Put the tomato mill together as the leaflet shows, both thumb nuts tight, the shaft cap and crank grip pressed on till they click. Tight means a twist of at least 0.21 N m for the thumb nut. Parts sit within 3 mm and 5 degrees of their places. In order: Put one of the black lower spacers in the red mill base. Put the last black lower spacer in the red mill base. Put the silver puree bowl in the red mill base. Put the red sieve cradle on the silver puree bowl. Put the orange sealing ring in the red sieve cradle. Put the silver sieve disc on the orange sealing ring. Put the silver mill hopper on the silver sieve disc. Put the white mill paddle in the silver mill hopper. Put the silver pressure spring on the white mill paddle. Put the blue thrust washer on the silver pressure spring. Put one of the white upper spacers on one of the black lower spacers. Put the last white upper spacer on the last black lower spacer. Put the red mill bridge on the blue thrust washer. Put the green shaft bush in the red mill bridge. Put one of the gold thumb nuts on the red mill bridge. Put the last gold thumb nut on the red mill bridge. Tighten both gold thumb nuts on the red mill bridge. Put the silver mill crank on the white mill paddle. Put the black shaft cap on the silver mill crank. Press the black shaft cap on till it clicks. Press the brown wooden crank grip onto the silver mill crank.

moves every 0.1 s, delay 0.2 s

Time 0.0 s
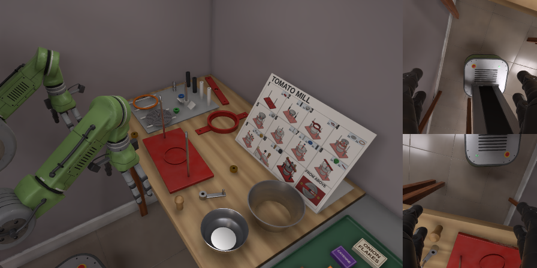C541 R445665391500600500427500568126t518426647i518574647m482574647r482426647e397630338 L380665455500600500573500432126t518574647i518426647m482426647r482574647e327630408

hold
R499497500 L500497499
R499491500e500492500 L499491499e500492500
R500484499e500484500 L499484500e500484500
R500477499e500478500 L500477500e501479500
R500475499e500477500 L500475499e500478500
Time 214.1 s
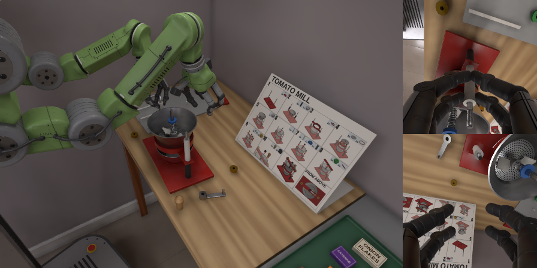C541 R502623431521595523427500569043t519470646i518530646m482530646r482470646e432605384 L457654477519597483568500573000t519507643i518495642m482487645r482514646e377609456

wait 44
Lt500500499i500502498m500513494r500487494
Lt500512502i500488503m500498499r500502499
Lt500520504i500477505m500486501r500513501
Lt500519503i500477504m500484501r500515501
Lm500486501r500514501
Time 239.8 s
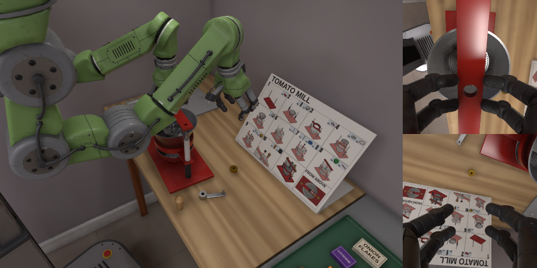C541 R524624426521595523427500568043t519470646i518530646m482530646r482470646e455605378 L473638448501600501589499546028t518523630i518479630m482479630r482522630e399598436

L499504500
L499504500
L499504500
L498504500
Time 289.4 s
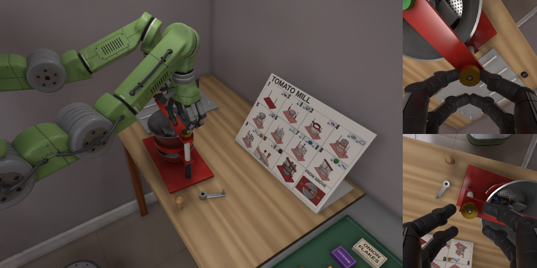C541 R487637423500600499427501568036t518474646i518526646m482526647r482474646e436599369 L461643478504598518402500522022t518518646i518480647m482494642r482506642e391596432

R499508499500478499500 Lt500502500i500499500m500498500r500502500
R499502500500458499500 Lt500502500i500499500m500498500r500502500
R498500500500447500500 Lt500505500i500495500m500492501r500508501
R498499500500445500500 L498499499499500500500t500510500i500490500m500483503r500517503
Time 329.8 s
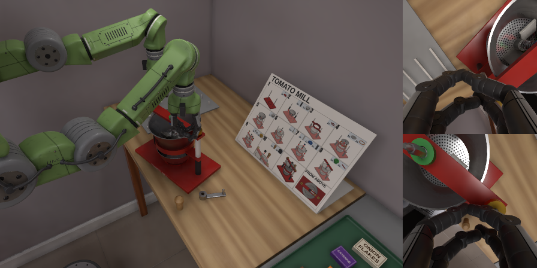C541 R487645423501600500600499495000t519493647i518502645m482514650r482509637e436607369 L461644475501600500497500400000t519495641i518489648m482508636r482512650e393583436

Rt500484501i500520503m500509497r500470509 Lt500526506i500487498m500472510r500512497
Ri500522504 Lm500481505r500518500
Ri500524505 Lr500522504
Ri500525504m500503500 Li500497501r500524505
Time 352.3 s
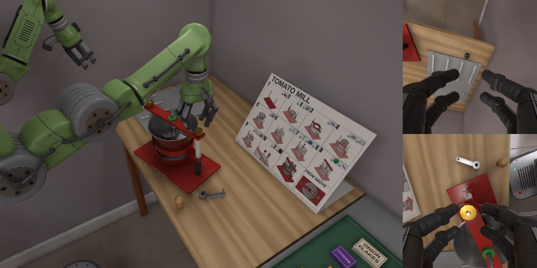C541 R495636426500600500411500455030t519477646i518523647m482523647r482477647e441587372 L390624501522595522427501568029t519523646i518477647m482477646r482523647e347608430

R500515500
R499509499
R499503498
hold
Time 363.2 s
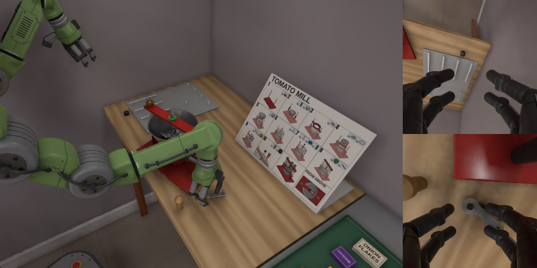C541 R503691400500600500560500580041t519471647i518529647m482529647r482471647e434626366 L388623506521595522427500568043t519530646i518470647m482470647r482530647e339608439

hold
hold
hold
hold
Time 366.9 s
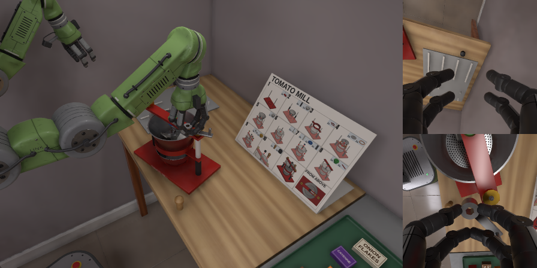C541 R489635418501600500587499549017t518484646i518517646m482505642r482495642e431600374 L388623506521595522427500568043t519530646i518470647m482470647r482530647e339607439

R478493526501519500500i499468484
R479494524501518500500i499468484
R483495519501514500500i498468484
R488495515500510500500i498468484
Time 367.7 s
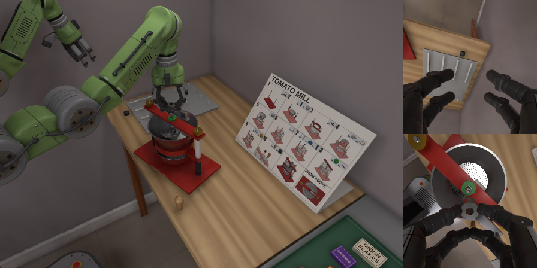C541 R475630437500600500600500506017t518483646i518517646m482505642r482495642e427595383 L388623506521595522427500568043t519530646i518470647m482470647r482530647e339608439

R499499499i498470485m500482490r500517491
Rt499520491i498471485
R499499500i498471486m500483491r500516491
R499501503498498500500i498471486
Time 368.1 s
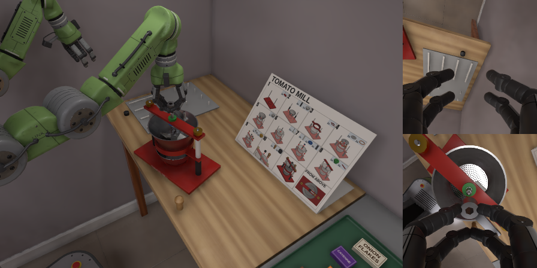C541 R474630437500600501600499505017t519483646i518516646m482505642r482495642e427596383 L388623506521595522427500568043t519530646i518470647m482470647r482530647e339608439

R499502507496496500500i498472486
R499503508496495500500i498472486m500484491r500515492
R500504507497496499500i498472486
R500506504498497499500t500519492i498472486
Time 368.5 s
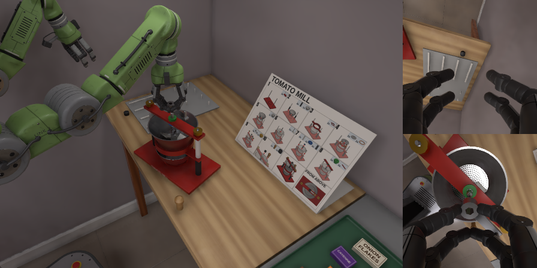C541 R474631439500600498600500508017t518483646i518516646m482505642r482495642e427595385 L388623506521595522427500568043t519530646i518470647m482470647r482530647e339608439

R499505502i498472486
R499504500500499500500i498472486
R499504498i498472487
R500504498i498472487
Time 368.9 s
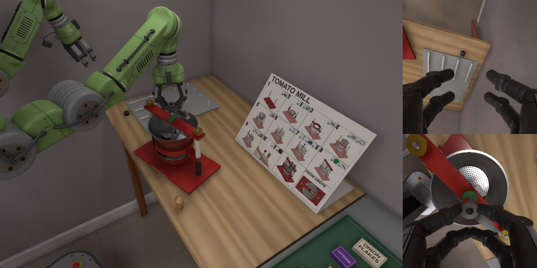C541 R475633441501600494599500512017t518483646i518516646m482505642r482495642e428595388 L388624506521595522427500568043t519530646i518470647m482470647r482530647e339608439

R500504499i498472487
R499504499i498473487
R499503499i498473487m500485492
R499504499i498473487r500514493
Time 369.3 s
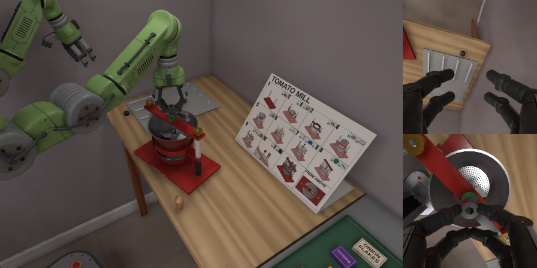C541 R475635441501600494599500513017t518483646i518516646m482505642r482495642e428597388 L388623506521595522427500568043t519530646i518470647m482470647r482530647e339608439

R499504499i498473487
R499505498t500518492i498473487
R499506498i498473487
Ri498473487
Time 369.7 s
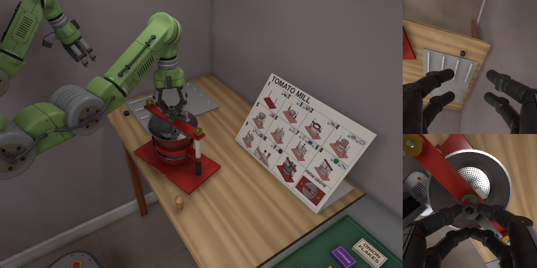C541 R475637442501600494599500513017t518483646i518517646m482505642r482495642e428598388 L388623506521595522427500568043t519530646i518470647m482470647r482530647e339608439

Ri498473487
Ri498473487r500514492
Ri498473487
Ri498473487
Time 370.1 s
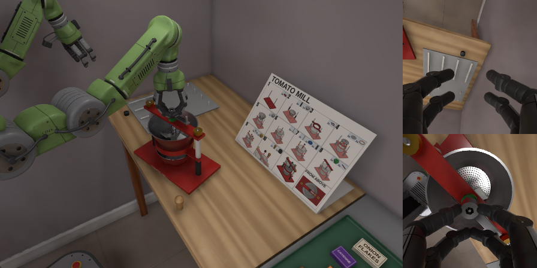C541 R475638441501600494599500513017t519483646i518517646m482505642r482495642e428599388 L388623506521595522427500568043t519530646i518470647m482470647r482530647e339608439

Ri498473487
Ri497473487
R500499498t500519492i497473487
Ri497472487
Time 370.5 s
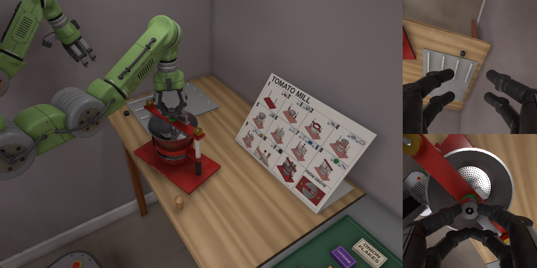C541 R474638441501600494599500513017t519483646i518517646m482505642r482495642e428599387 L388623506521595522427500568043t519530646i518470647m482470647r482530647e339608439

Ri497472487
Ri497473487
Rt500518492i497473487
R499501499i497473487r500514493
R499505499i497473487
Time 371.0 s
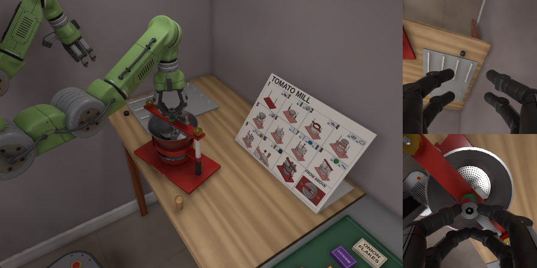C541 R475638441501600494599500513017t519483646i518517646m482505642r482495642e428599387 L388623506521595522427500568043t519530646i518470647m482470647r482530647e339608439

R499507499i497473487
R499507499i497473487
R499504499i497473487
Ri497473487
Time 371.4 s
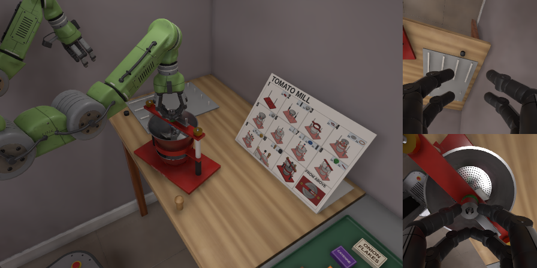C541 R474641441501600494599500513017t519483646i518517646m482505642r482495642e428601387 L388623506521595522427500568043t519530646i518470647m482470647r482530647e339608439

Ri497473487
Ri497473487
Ri497473487
R500500499i497473487
Rt500514494i498479491m500489494r500511494 L500500499500501500500
Rt500505498i499493497m500496498r500504498 L501502499500505500500
Rt500499500i500501500m500501500r500499500 L502506498500511501500
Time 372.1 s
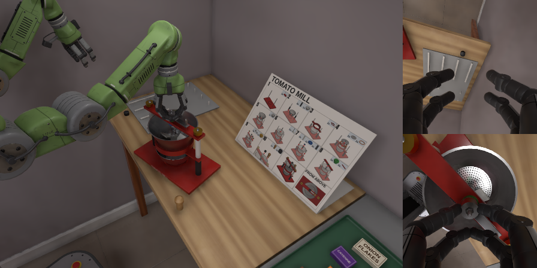C541 R474642441501600494599500513017t519483646i518516646m482505642r482495642e427602387 L388623506521595522427500568043t519530646i518470647m482470647r482530647e339608439

Rt500499500i500501500m500501500r500499500 L503509498500515502500
Rt500498500i500501500m500501500r500498500 L504510498500518501500
Rt500498500i500502500m500502500r500498500 L505510497499519501500
Rt500495500i500506500m500508501r500492501 L504510497499519502500
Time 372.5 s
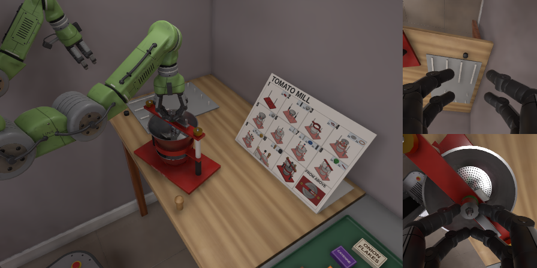C541 R474642441501600494599500513021t519481646i518518646m482507643r482493643e428602387 L389626506523595519437500578043t519530646i518470647m482470647r482530647e339608439

Rt500490500i500511500m500517502r500483502 L504510497500519502500
R499497498t500492500i500508500m500517503r500483503 L504510497500519501500
R500485495t500496500i500505500m500513502r500487502 L504510497500519501500
R502475493500497500500 L504510498500518501500
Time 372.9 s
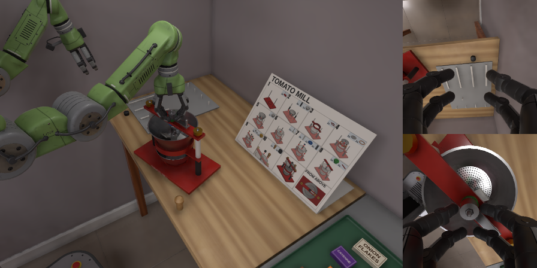C541 R475642441501600494599500513033t519475646i518524646m482515644r482485644e427602387 L391631505525596511461499592043t519530646i518470647m482470647r482530647e339608440

R503478492499491499500m500504501r500496501 L505510497500518501500
R502487493498484499500 L505510497500519501500
R502493493498481499500 L505510498499519502500
R502494493498481499500 L505510499500519502500
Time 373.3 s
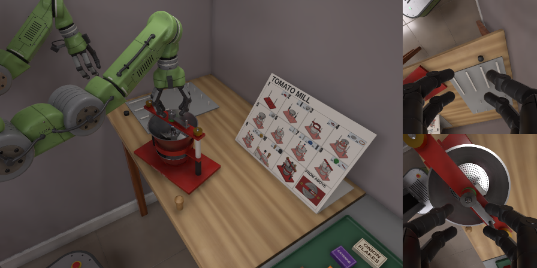C541 R475634439502600494598499519042t519471646i518529646m482528646r482472646e427596386 L393636504525597504488499599043t519530646i518470647m482470647r482530647e340607442

R503495492498481499500 L505510499500519501500
R503495491498480499500 L504510498500519501500
R503496490498480498500 L504510498501519501500
R503496490498481498500 L505510499502518501500
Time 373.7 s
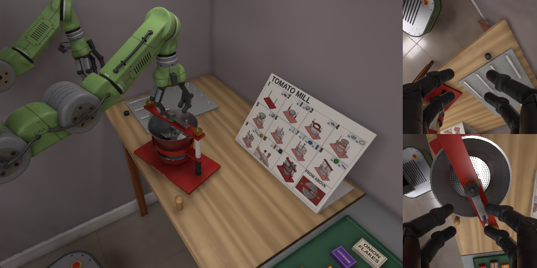C541 R477632436505600492589499545042t519471646i518529646m482529647r482471647e426594385 L396640503522597496517500599043t519530646i518470647m482470647r482530647e342605445

R503496490498481498500 L505510499502518501500
R504496490498481499500 L505510500502519501500
R504496490498481499500 L505511500501519501500
R504496490498481499500 L505510500501519501500
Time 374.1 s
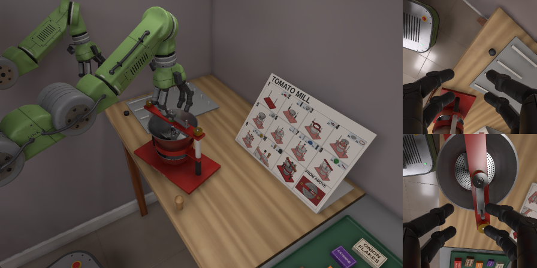C541 R479630433510599492572498569042t519471646i518529646m482529647r482471647e425593382 L398645503519598492543499590043t519530646i518470647m482470647r482530647e344604446

R503497490498481498500 L505510500501519501500
R503497490498481498500 L505510500502519501500
R503496490499481498500 L505510500502518501500
R503496489500481498500 L504510500502518501500
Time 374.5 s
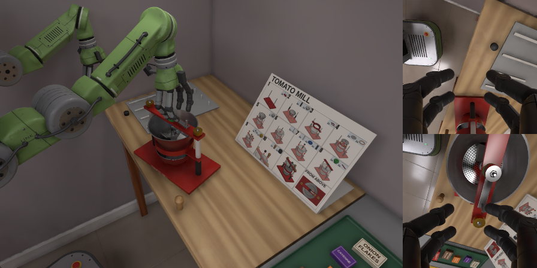C541 R481629429515599493549499587042t519471646i518529646m482529647r482471647e423593379 L400650503514598488567500574043t519530646i518470647m482470647r482530647e347603449

R503497489500481498500e497507492 L504510501502519501500
R503497490500482498500e499510494 L504509501501518501500e508494506
R502498494500489499500e500508497 L502506501501511501500
R501498498500496499500
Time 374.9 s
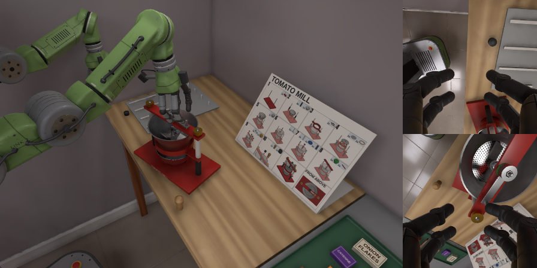C541 R482628425519598497523498597042t519471646i518529646m482529647r482471647e421595374 L402655504509599487585500552043t519530646i518470647m482470647r482530647e350602451

hold
R498499499
hold
R499499498500499500500 L499500499500501500500
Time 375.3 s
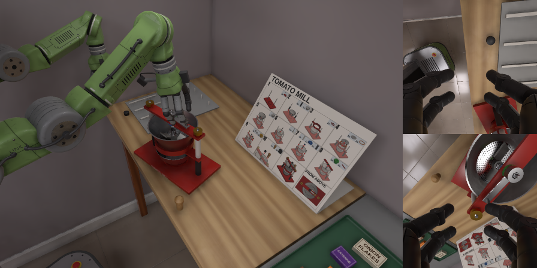C541 R483627424521598499512498599042t519471646i518529646m482529647r482471647e421597373 L403656505506599487590500544043t519530646i518470647m482470647r482530647e352600452

R501498495500492499500 L501504500500508500500
R503498491500485498500 L503508501501515500500
R504497490500481498500e499508492 L504510502502518500500e504498503
R504497489501481498500 L503510503502519500500
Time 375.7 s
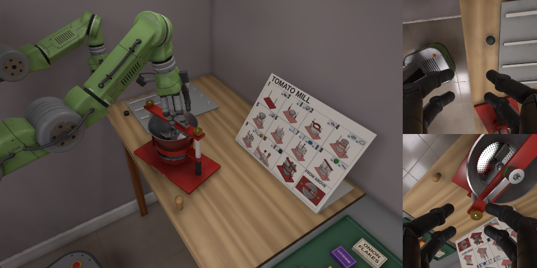C541 R483627423521598500508498600042t519471646i518529646m482529647r482471647e420597372 L403657505506599486592500540043t519530646i518470647m482470647r482530647e352600452

R504496489501481498500 L502510503502519500500
R503496490500480498500 L502510503502519499500
R503497490500481498500 L502510503502519499500
R503497490500481497500 L502510504502519499500
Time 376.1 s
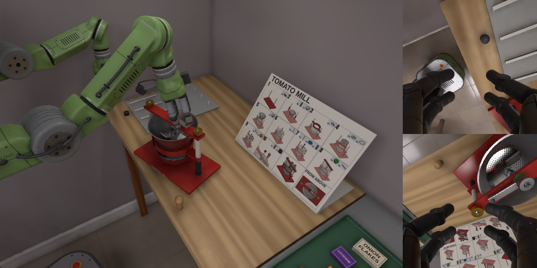C541 R485626419523597508480497598042t519471646i518529646m482529647r482471647e419599368 L405662506502599488599500513043t519530646i518470647m482470647r482530647e355599454

R504496490501481497500 L501510504502519499500
R504497489501481498500 L501511504502519500500
R504497489500481498500 L502510505502519500500
R503497490500482498500 L502510504502519499500
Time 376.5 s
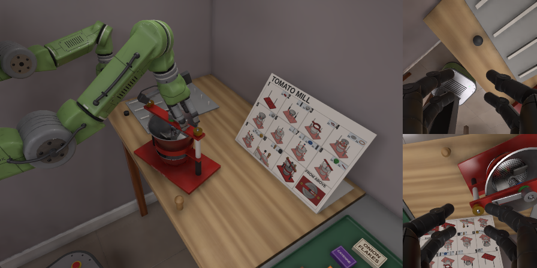C541 R487625415524596515453498588042t519471646i518529646m482529647r482471647e418600364 L406667508500599490599499485043t519530646i518470647m482470647r482530647e357600455

R503497492500485498500 L501510504503518499500
R502498494500488499500 L500511504503518499500
R500498496500493499500 L500510504502519499500
L501510505502519499500
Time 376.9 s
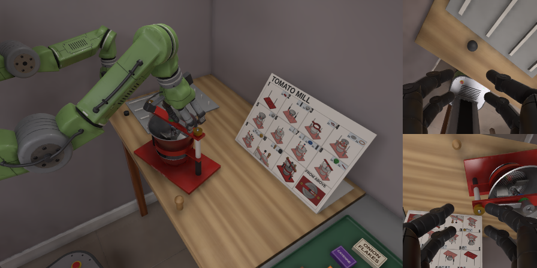C541 R489624412522595521431499573042t519471646i518529646m482529647r482471647e418600362 L407671511497600493591499458043t519530646i518470647m482470647r482530647e358600456

L500511505501519499500
L500510505501519499500
L499510504501519498500
L500510504502519498500
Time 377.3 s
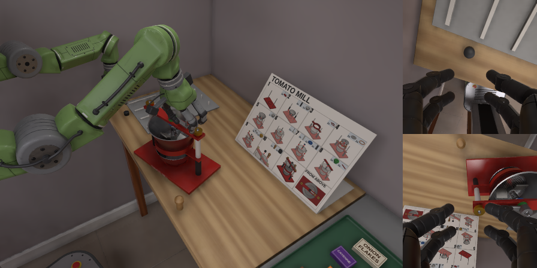C541 R489623411521595522427500568042t519471646i518529646m482529647r482471647e418599361 L407676513497600496575500434043t519530646i518470647m482470647r482530647e360600457

L499510505502519498500
L499509505501518498500
L499510504501517498500
L499509504501516499500
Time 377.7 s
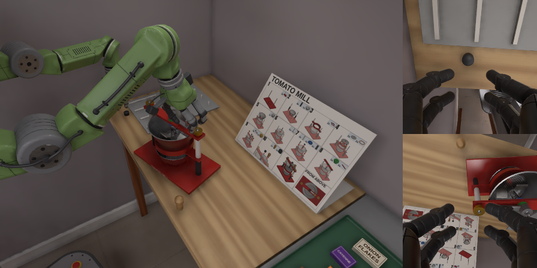C541 R489623411521595522427500568042t519471646i518529646m482529647r482471647e418599361 L407681515498600498554500416043t519530646i518470647m482470647r482530647e360601458

L499507503501513499500
L499504502501509499500
hold
hold
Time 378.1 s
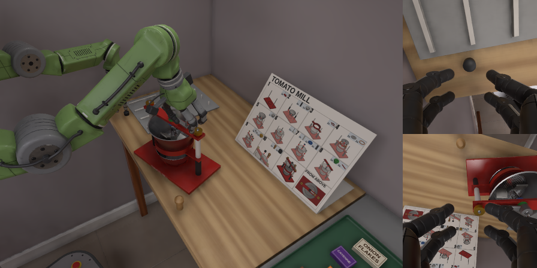C541 R489623411521595522427500568042t519471646i518529646m482529647r482471647e418599361 L407685517499600499533500405043t519530646i518470647m482470647r482530647e360602460

hold
hold
L500509500
L500518500
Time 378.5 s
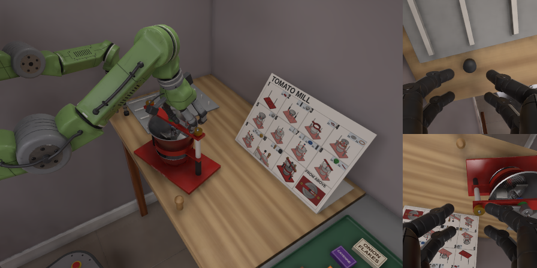C541 R489623411521595522427500568042t519471646i518529646m482529647r482471647e418599361 L407686518500600500529500404043t519530646i518470647m482470647r482530647e360602460

L499519500
L499515500
L499510499
L499506499
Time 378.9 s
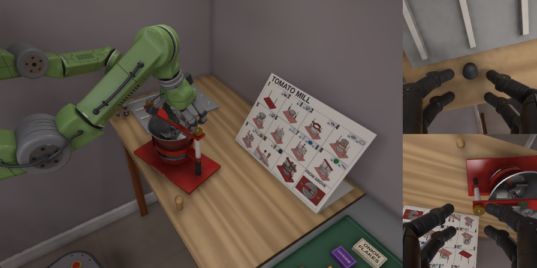C541 R489623411521595522427500568042t519471646i518529646m482529647r482471647e418599361 L408692518499600500529500404043t519530646i518470647m482470647r482530647e361603461

Le498508498
L499500499
hold
hold
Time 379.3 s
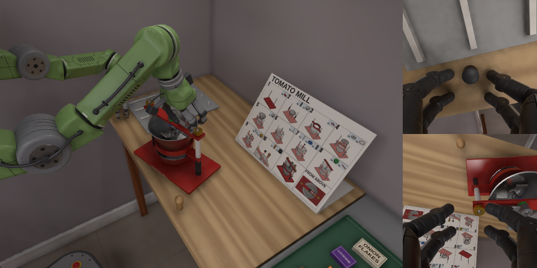C541 R489623411521595522427500568042t519471646i518529646m482529647r482471647e418599361 L408695518500600500529500404043t519530646i518470647m482470647r482530647e362605462

Lt500498500i500503500m500503500r500497500
Lt500492500i500509500m500508500r500491500
Lt500489500i500512500m500512500r500487500
Lt500489500i500512500m500512500r500487500
Lt500492500r500495500
Lt500494498i500511496m500510497r500489496
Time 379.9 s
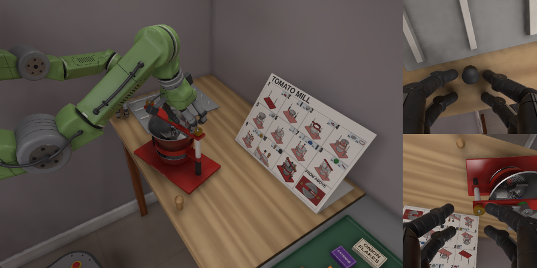C541 R489623411521595522427500568042t519471646i518529646m482529647r482471647e418599361 L408695518500600500529500404029t519523646i518478647m482477647r482522647e362605462

Lt500484493i500525488m500522490r500477489
Lt500475487i500537478m500532481r500467480
Lt500474486i500537478m500526483r500474483
Lt500472486i500538478m500526484r500474484
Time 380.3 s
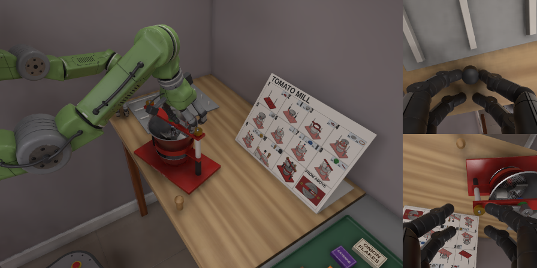C541 R489623411521595522427500568042t519471646i518529646m482529647r482471647e418599361 L408695518500600500529500404018t519518646i518483646m482492643r482507643e362605462

Lr500475485
hold
Lr500475484
L500497499
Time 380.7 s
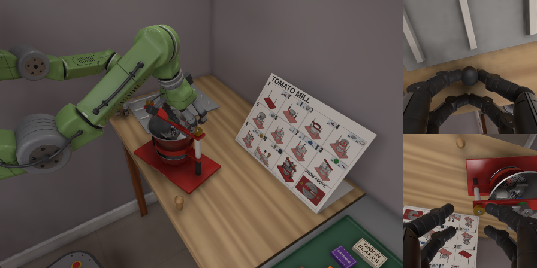C541 R489623411521595522427500568042t519471646i518529646m482529647r482471647e418599361 L408695518500600500529500404016t519516646i518484646m482494642r482504642e362605462

L502485497
L507472493500501499500
L518466487500502499500
L529465480500503500500
L535465477500503501500
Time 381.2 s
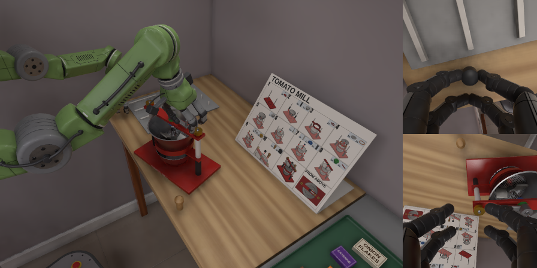C541 R489623411521595522427500568042t519471646i518529646m482529647r482471647e418599361 L409689517500600500529500404016t519516646i518484646m482494642r482504642e361604460

L535466475500503501500
L534465474499503500500
L531465473499504500500
L530464472499504500500
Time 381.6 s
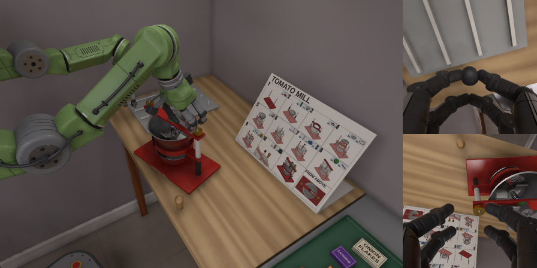C541 R489623411521595522427500568042t519471646i518529646m482529647r482471647e418599361 L423675508500600501525501403016t519516646i518484646m482494642r482504642e367599455

Re501499501 L529464471500503500500e517491490
L528464469500503500500e517491489
L526465468499503500500
L526464468499503500500
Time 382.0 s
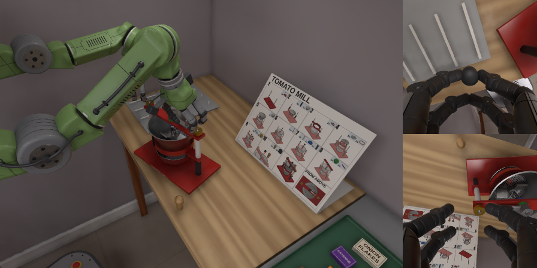C541 R489623411521595522427500568042t519471646i518529646m482529647r482471647e418599361 L437660496500600501520501402016t519516646i518484646m482494642r482504642e374593451

L524466467499503500500
L523466465500503500500
Re501499501 L522469463500504500500e517487486
Re501498501 L522475459500504500500e517491484
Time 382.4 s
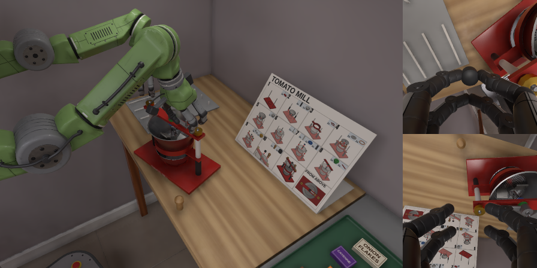C541 R490623411521595522427500568042t519471646i518529646m482529647r482471647e418599361 L448645483500600500515500401016t519516646i518484646m482494642r482504642e380586445

L521482455499504500500e515490482
L520487452499504500500e514491480
L517490453500504500500
L513493460500503500500
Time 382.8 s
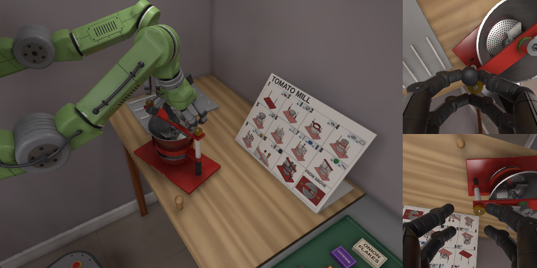C541 R489623411521595522427500568042t519471646i518529646m482529647r482471647e417599361 L459634465500600500509500400016t519516646i518484646m482494642r482504642e386581438

L509495468500503500500
L505497479
L502498488499501499500
hold
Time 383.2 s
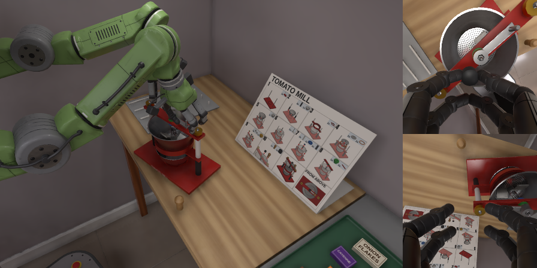C541 R490623411521595522427500568042t519471646i518529646m482529647r482471647e417599361 L465631448499600501504501400016t519516646i518484646m482494642r482504642e391579430

L498499499
hold
hold
hold
